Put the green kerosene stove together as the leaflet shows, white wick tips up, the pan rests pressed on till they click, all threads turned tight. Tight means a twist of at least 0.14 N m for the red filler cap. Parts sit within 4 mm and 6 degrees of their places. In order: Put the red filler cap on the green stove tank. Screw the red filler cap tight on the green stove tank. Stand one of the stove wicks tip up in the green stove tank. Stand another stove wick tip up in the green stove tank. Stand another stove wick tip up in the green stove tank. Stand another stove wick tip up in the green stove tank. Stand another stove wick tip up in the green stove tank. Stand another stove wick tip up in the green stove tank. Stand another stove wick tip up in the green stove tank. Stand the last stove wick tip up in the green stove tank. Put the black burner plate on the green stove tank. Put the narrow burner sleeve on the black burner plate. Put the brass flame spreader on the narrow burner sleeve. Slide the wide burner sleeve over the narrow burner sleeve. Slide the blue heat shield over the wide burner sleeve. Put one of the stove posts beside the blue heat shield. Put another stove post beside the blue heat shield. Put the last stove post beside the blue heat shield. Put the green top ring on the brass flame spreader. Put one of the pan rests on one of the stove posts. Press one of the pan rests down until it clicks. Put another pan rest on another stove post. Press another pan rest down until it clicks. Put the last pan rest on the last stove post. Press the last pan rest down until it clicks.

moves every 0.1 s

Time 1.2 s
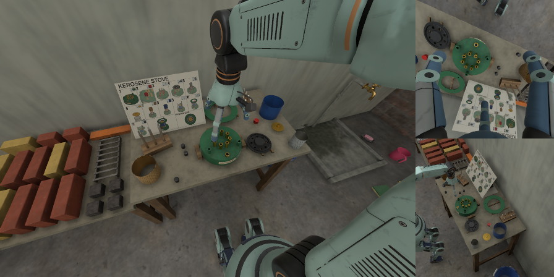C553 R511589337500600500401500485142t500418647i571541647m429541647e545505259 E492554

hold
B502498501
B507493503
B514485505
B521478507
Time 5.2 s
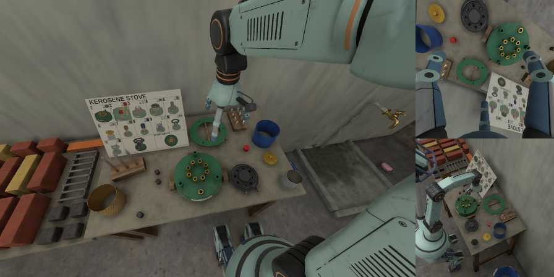C553 R511589337500600500401500485142t500418647i571541647m429541647e545505259 E492554

B505494502
B505495502
B505495502
B504496502
B503496502
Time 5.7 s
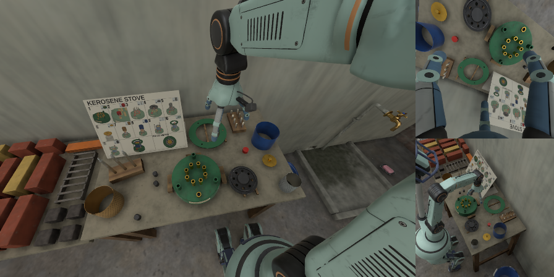C553 R511589337500600500401500485142t500418647i571541647m429541647e545505259 E492554

B503497501
B502497501
B502498500
hold
hold
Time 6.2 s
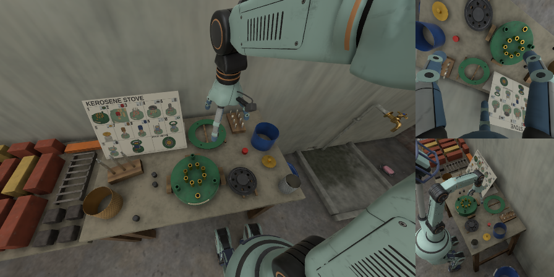C553 R511589337500600500401500485142t500418647i571541647m429541647e545505259 E492554

hold
hold
hold
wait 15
R500499500
R500494500e500495500
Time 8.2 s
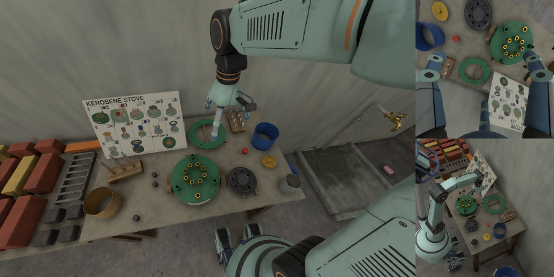C553 R511588337500600500401500485142t500418647i571541647m429541647e545505259 E492554

R500486501e500486500
R500478501e500479500
R500474502e500476499
R500474501e500476499
R500480500500500500500e500476500
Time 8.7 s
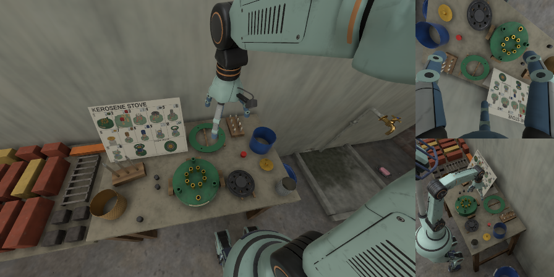C553 R511586338500600500401500485142t500418647i571541647m429541647e545505260 E492554

R500487499e499476502
R500496499e499483502
hold
hold
hold
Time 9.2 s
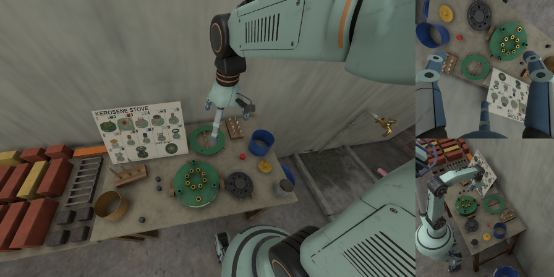C553 R511590338500600500401500485142t500418647i571541647m429541647e545504261 E492554

hold
E502502
E513513
E529529
E537537
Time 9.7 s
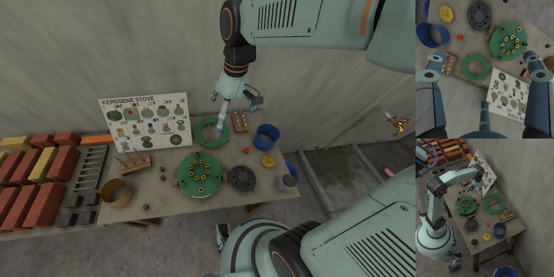C557 R518589338500600500400500492142t500418647i571541647m429541647e546503259 E496558

E529530
hold
hold
hold
hold
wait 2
